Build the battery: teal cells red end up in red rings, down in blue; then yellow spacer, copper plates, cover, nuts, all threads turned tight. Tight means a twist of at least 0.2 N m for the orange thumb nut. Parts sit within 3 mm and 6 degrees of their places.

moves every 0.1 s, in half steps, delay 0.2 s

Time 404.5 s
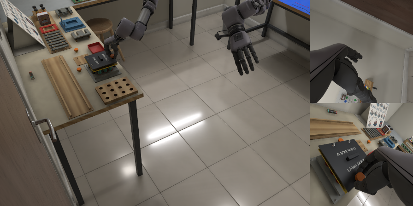C543 R430721578500600498425501566020t515529624i522563625m505563626r488542556l472540551e489650634 L579666472540578451531539587096t515512623i526395624m505394625r484394622l460398603e617646582

R503500500503556498500
R503500500500526497500t500507498i500497499m500493497r500501499l500501500
Rt500506498m500494497r500501500
Rt500507498l500500501
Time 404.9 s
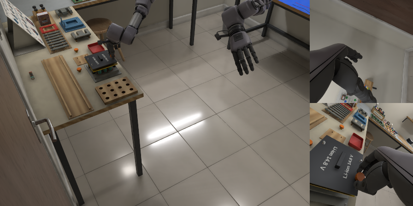C543 R430721578499600500469500595020t515529624i522563625m505563626r488542556l472540551e480652621 L579666472540578451531539587096t515512623i526395624m505394625r484394622l460398603e617646582

R503500498502500499500t500508498i500496499m500494497
hold
R504498499500500500500
Rm500493497l500500499
